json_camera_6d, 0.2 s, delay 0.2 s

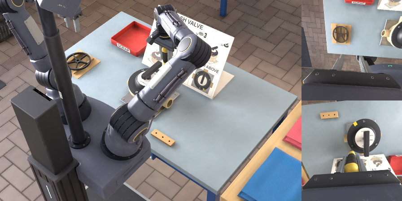R 66 -181 1925, 5 68 73, -76 -44 47, 29. L -343 -326 2019, 5 68 73, 76 45 -47, 46. Base. Camera 1540, -5 -68 -73
{"right": {"position": [0.066, -0.181, 1.925], "rotation": [-0.643, 0.581, -0.499, -0.764, -0.444, 0.468], "gripper": 0.029}, "left": {"position": [-0.343, -0.326, 2.019], "rotation": [0.650, -0.577, 0.495, 0.758, 0.448, -0.473], "gripper": 0.046}, "base": [0.000, 0.000, 0.000]}

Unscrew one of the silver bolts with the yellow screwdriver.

{"right": {"position": [0.066, -0.181, 1.923], "rotation": [-0.997, -0.006, 0.073, 0.055, -0.731, 0.681], "gripper": 0.000}, "left": {"position": [-0.343, -0.325, 2.018], "rotation": [0.650, -0.577, 0.495, 0.758, 0.448, -0.474], "gripper": 0.046}, "base": [0.000, 0.000, 0.001]}
